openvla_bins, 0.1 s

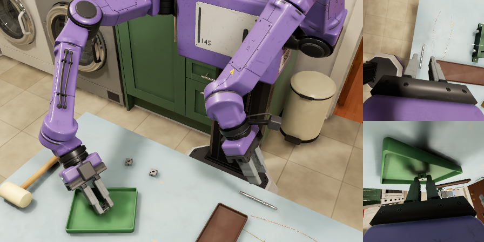R -190 205 858, 49 87 11, 73 -47 50, 18. L 179 124 836, 43 81 41, -50 59 -63, 30. Camera 764, 0 -73 -68

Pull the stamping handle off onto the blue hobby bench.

128 128 128 128 128 128 0 128 128 128 128 128 128 82
